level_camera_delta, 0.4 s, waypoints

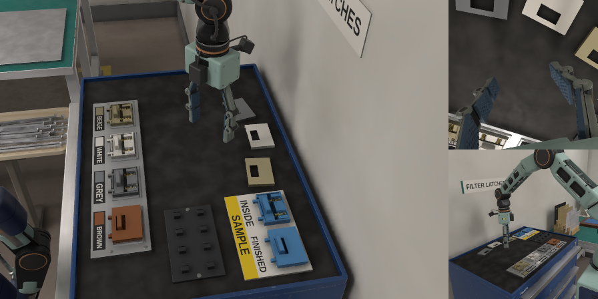R -12 662 816, -1 100 -1, 75 0 -66, 87. Camera 716, 2 67 74, 100 -2 0

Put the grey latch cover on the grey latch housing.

R564512614500550499500
